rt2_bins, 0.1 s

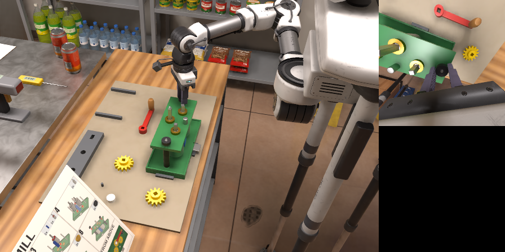R 589 -130 149, 0 1 -100, 55 -84 0, 29. Base. Camera 372 836 938, 14 -72 -68, -98 -22 3

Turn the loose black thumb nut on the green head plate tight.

0 128 128 128 128 128 85 255 128 128 128
